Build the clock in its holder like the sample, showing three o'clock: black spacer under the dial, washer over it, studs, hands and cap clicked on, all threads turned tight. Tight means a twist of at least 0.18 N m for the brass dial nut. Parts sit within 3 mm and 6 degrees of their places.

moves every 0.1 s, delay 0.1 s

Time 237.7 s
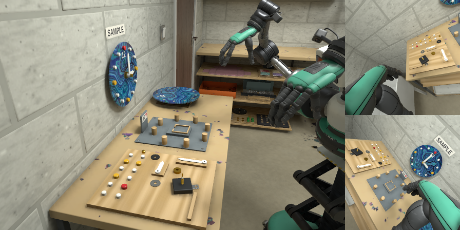C525 R565558498500600499402499481096t515488623i521606624m504606625r487607622l472604602e615562565 L573564384500600500598500518096t515512623i521394624m504394625r487393622l472396602e653566349

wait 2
R500501500e501498502 L500501500e502498499
Re503495504 Le504495498
Re505492505 Le506492498
Re505491506 L501501500e507491497
R500502500e506490506 Le508489497
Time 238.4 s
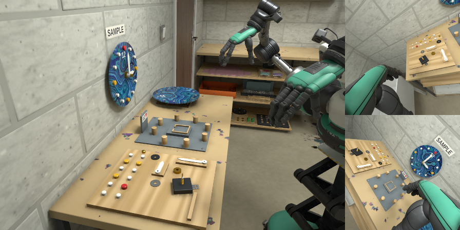C525 R565558498500600499402499481096t515488623i521606624m504606625r487607622l472604602e616560567 L573564384500600500598500518096t515512623i521394624m504394625r487393622l472396602e655565349

Re508487507 L499501500e510486497
Re508486508 Le510485497
Re509484508 Le511483497
Re509484507 Le511483497
Re508485507 Le510484498
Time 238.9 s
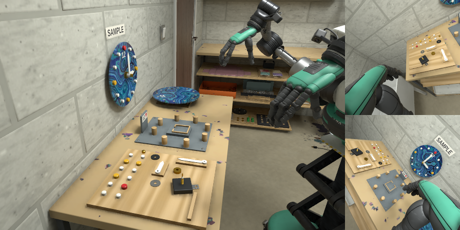C525 R565558498499600499402499481096t515488623i521606624m504606625r487607622l472604602e620553570 L573564384500600500598500518096t515512623i521394624m504394625r487393622l472396602e660557347

Re508484506 Le509483498
R500500500e508483506 L500500500e509483498
R501500500e508484505 Le508484499
R501500501e507486504 Le507486499
Re505489504 L500500500e506488499
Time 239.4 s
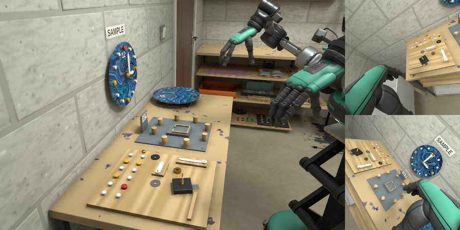C525 R565558498499600499402499481096t515488623i521606624m504606625r487607622l472604602e624544573 L573564384500600500598500518096t515512623i521394624m504394625r487393622l472396602e664548346

R500498500e504490503 Le505489500
Re503492502 L500499500e504492500
Le502495500
hold
L501499500
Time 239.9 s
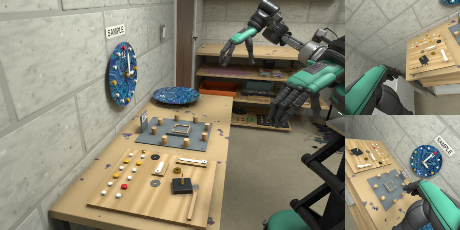C525 R565558498499600499402499481096t515488623i521606624m504606625r487607622l472604602e626539575 L573564384500600500598500518096t515512623i521394624m504394625r487393622l472396602e667543346

hold
hold
hold
hold
B502499497
B507498490
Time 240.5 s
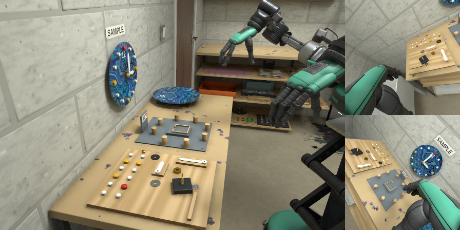C525 R565558498499600499402499481096t515488623i521606624m504606625r487607622l472604602e626539575 L573564384500600500598500518096t515512623i521394624m504394625r487393622l472396602e667543346

B514496480
B520494470
B526492462
B531491455
B535490449
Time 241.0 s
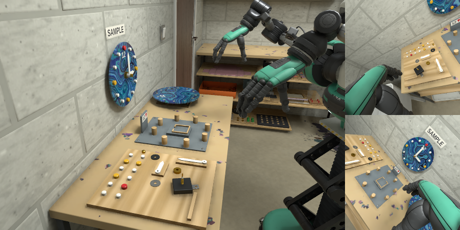C525 R559558512499600500400499491096t515488623i521606624m504606625r487607622l472604602e627539581 L555564398500600501600500508096t515512623i521394624m504394625r487393622l472396602e648543350

B537489446
B537488444
B537488445
B535488447
B533490452
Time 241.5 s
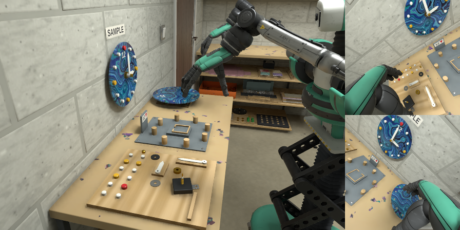C525 R550558541499600500401499511096t515488623i521606624m504606625r487607622l472604602e631539595 L523564431500600500599500488096t515512623i521394624m504394625r487393622l472396602e605543364

B528491458
B523493466
B517495475
B510498485
hold
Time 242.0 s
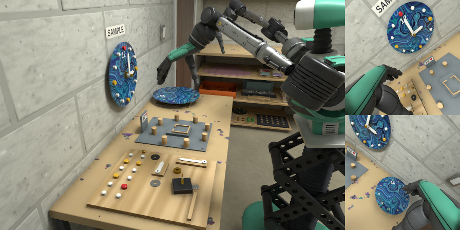C525 R547558562499600499403500524096t515488623i521606624m504606625r487607622l472604602e635539605 L506564455500600500597500475096t515512623i521394624m504394625r487393622l472396602e577543380

hold
hold
hold
hold
hold
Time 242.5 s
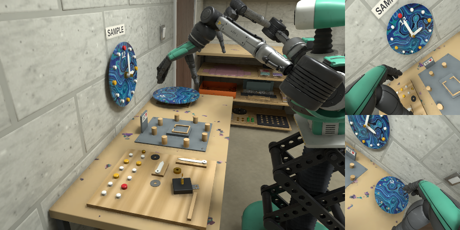C525 R548558561499600500403499525096t515488623i521606624m504606625r487607622l472604602e635539605 L507564455500600501597500475096t515512623i521394624m504394625r487393622l472396602e575543381

hold
hold
L502506490500506500500t500499500i500501500m500501500r500501500l500501500
L502515479500513500500t500494501i500506501m500507500r500507500l500505503
L502525464500521500500t500491501i500508501m500512500r500512500l500508504
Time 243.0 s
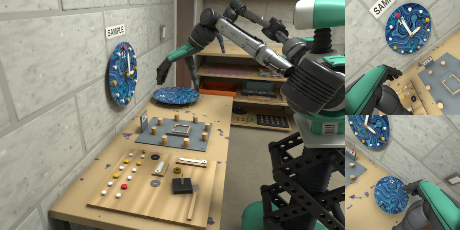C525 R548558562499600500403499525096t515488623i521606624m504606625r487607622l472604602e635539605 L507566453500600500595500469096t515511623i521396625m504395625r487394622l472397603e576544380

L503531454500527499500t500492501i500507501m500511500r500511500
L504536448500531499500t500494500i500505500m500505500r500505500l500502501
L504537447500533500500t500495500i500505500m500503500r500503500l500501501
L504537446500533500500t500496500i500501500l500502501
L504537446500533500500t500482501i500508501m500506500r500501500
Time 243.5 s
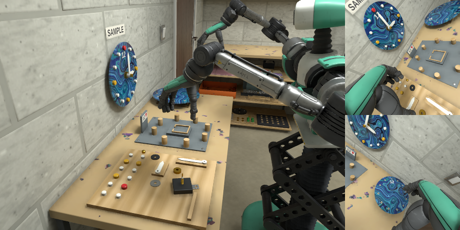C525 R548558562499600500403499525096t515488623i521606624m504606625r487607622l472604602e635539605 L508583428500600500567500426078t515499624i521407625m504407625r488407622l472403606e590558367

L503537447500533500500t499500500i500501500m500501500
R500500500 L503537448500533500500t500504500m500499500
L503537451500530500500
L503537458500525500500
L502532475499515500500
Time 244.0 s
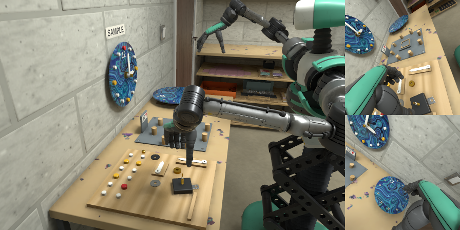C525 R547558562499600500403499525096t515488623i521606624m504606625r487607622l472604602e635539605 L510603400500600501517501401075t515498625i521408626m504408625r488407622l472407608e593562365

L501525490499506500500l500499500
L500514498
hold
hold
hold
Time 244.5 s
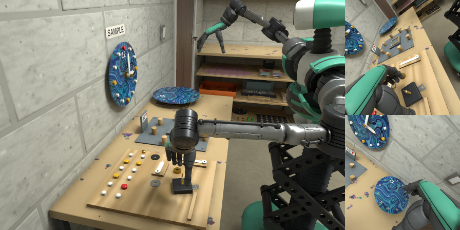C525 R548558562499600500403499525096t515488623i521606624m504606625r487607622l472604602e635539605 L510612396500600500508500400075t515498625i521408626m504408625r488407622l472406607e591564366

hold
L499509504
L498518508
L498524508e497500501
L498524505e496500502
L499518502e498501501
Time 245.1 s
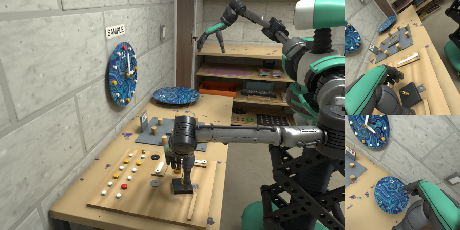C525 R548558562499600500403499525096t515488623i521606624m504606625r487607622l472604602e635539605 L509619398500600500508500400075t515498625i521408626m504408625r488407622l472406607e590564366

L500513501
hold
L500501500
hold
hold
Lt500497500i500504500m500505500r500505500l500502501
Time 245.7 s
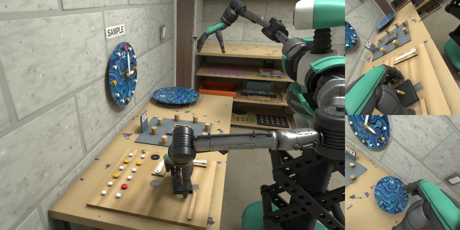C525 R548558562499600500403499525096t515488623i521606624m504606625r487607622l472604602e635539605 L509625399500600500508500400075t515498625i521408626m504408625r488407622l472406607e589565367

hold
Li500504500m500505500r500505500l500503501
Lt500497500i500504500m500505500r500505500l500504501
Li500504500m500505500r500505500l500505501
Lt500497500i500504500m500505500r500505500l500506500
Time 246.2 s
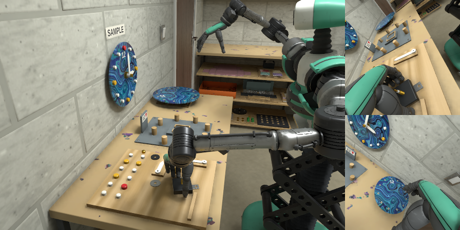C525 R548558562499600500403499525096t515488623i521606624m504606625r487607622l472604602e635539605 L509625399500600500508500400065t515494625i521414626m504416625r488415622l472411609e589565367

Lt500497500i500505500m500505500r500505500l500506500
Li500505500m500505500r500505500l500505500
Lt500497500i500505500m500505500r500505500l500506500
Lt500497500i500505500m500505500r500505500l500505500
Lt500502500i500505500m499500500r500505500l500505500
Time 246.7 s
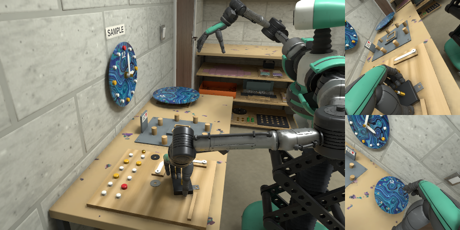C525 R548558562499600500403499525096t515488623i521606624m504606625r487607622l472604602e635539605 L509625399500600500508500400055t515491625i521421626m504422626r488423622l472421609e589565367

Li500505500m500499500r500505500l500506500
Lt500496500i500501500m500502500r500501500l500504500
Lt500485499i500503499m500504499r500501500
Lt501477497i500507498m500506498r500502500
Lt501477497i500510498m500506498r500503499
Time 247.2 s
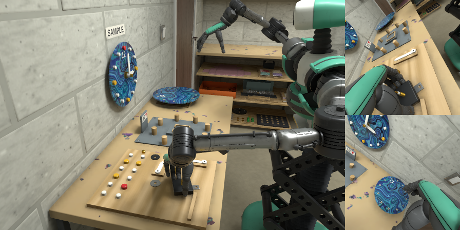C525 R547558562499600500403499525096t515488623i521606624m504606625r487607622l472604602e635539605 L509625399500600500508500400052t516491625i521424625m504424625r488425622l472427609e589565367

L500497500t500477497i500513498m501509498r500504499l500501500
L500492500i500514498l500502500
L500484500500497500500
L501476500500491500500
L501473507500481501500
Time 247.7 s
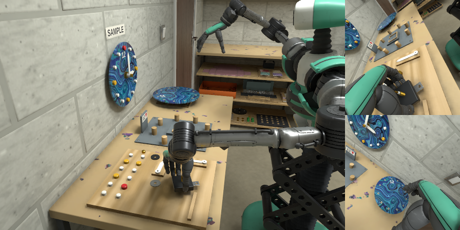C525 R547558562499600500403499525096t515488623i521606624m504606625r487607622l472604602e635539605 L509620399500600500511500401051t516490625i521424625m504425625r487425622l472428609e589564366

L500475521499469501500
L500482533499462500500
L500492542500460500500
L499498545500460501500
L499500545500461501500
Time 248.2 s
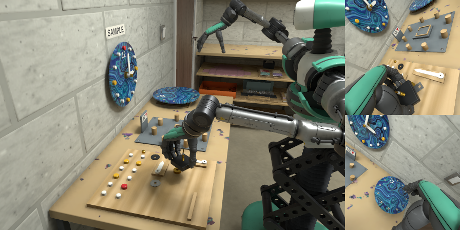C525 R548558562499600500403499525096t515488623i521606624m504606625r487607622l472604602e635539605 L509612414500600499565499424051t516490625i521424625m504425625r487425622l472429609e600565362

L499500543501462501500
L499500543501463501500
L499500543501463501500e466490515
L499500545501461501500
L498498546500459501500
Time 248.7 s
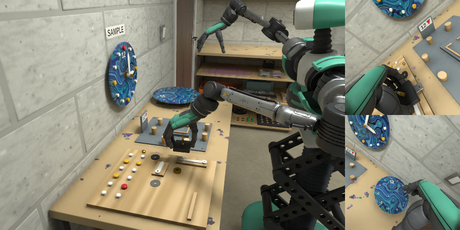C525 R548558562499600500403499525096t515488623i521606624m504606625r487607622l472604602e635539605 L509612437500600500598500482051t516490625i521424625m504425625r487425622l472429609e591563366

L499500548500457501500
L499500550500457501500e442485561
L499501550500457500500t499476497i499512498r501503499
L499500549500457500500
L501501549500458500500e467495578
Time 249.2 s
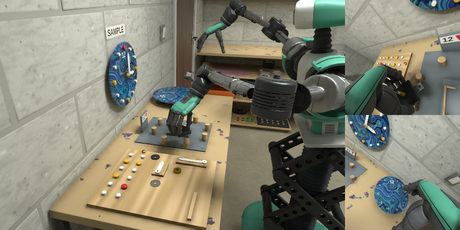C525 R547558562499600500403499525096t515488623i521606624m504606625r487607622l472604602e635539605 L508612462500600500583500556051t516490625i521424625m504425625r488425621l472429609e562556393

L501501549500459500500e479485580
L500501546500461500500e490482578
L500502542500465500500e499486571
L501507529500477500500e503492550
L501513514e503496526
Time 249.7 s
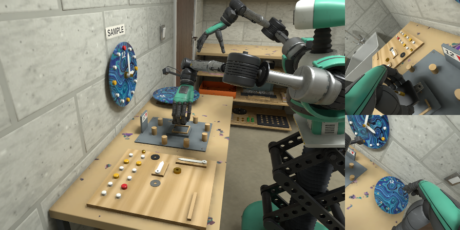C525 R548558562499600500403499525096t515488623i521606624m504606625r487607622l472604602e635539605 L508614486500600499527500596051t516490625i521424625m504425625r488425621l472429609e552550434

L499510503501499501500e501498508
Le500499501
L501501499
hold
hold
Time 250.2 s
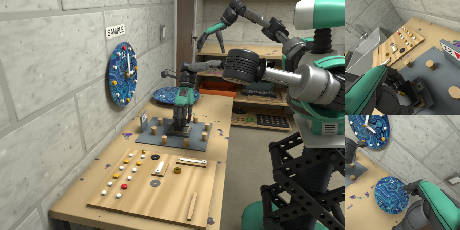C525 R548558562499600500403499525096t515488623i521606624m504606625r487607622l472604602e635539605 L508617488500600500523500597051t516490625i521424625m504425625r488425621l472429609e553549440

hold
L501502499498502503500
L502506498496503507500
L503507498496504509500
L503506498496503508500
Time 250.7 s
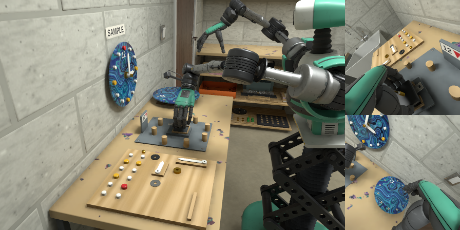C525 R547558562499600500403499525096t515488623i521606624m504606625r487607622l472604602e635539605 L508619487493600496526505596051t516490625i521424625m504425625r488425621l472429609e553549440

L502505498498502505500
L501504500
L502502501
L504501502
L505500503
